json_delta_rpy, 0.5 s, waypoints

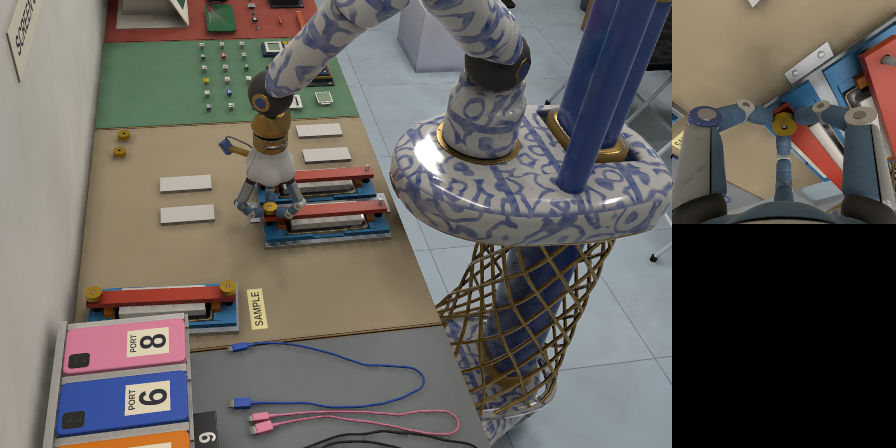R 461 45 47, 0 0 -100, -91 -41 0, 27, tips 0 -22 131, 18 11 132, -19 10 132. Base. Camera 584 1027 892, -19 -73 -66, -98 19 7

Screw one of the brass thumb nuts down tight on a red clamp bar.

{"arm": {"position": {"x": -0.2, "y": -1.0, "z": 1.3}, "rotation": {"roll": -0.1, "pitch": 0.1, "yaw": 67.5}, "grip": 0.24, "thumb": {"thumb_x": 0.0, "thumb_y": -2.5, "thumb_z": 0.5}, "index": {"index_x": 4.3, "index_y": 2.5, "index_z": 0.2}, "middle": {"middle_x": -3.3, "middle_y": 1.2, "middle_z": 0.5}}}
